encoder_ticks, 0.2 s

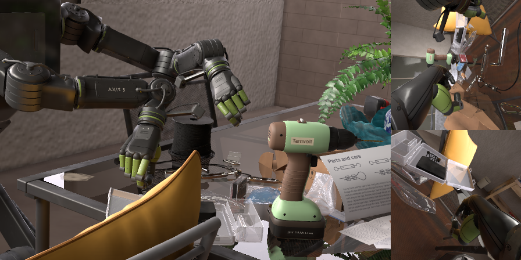R joints 71 -6 -81 54 36 -111 122, 548 -24 5, 3 -5 -100, 37 -93 5, 4, tips 18 33 106, 18 61 108, 6 43 74, -10 40 66, -21 40 59. L joints 55 47 -46 94 59 -56 -38, 610 249 119, 56 24 -80, -46 88 -6, 13, tips 17 -27 106, 17 -67 107, 7 -43 74, -10 -40 66, -21 -40 59. Torso joints 267. Camera 1436 -1062 481, -57 78 -24, 80 60 7
2855,1981,1125,2667,2453,785,3437,4,18,33,106,18,61,108,6,43,74,-10,40,66,-21,40,59,2676,2585,1530,3119,2718,1412,1611,13,17,-27,106,17,-67,107,7,-43,74,-10,-40,66,-21,-40,59,267

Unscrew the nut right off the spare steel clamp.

2855,1981,1125,2667,2454,785,3437,0,18,38,106,19,56,108,6,44,74,-10,40,66,-21,39,58,2676,2586,1530,3119,2718,1412,1611,14,17,-27,106,17,-68,108,7,-44,73,-10,-41,65,-22,-40,58,267
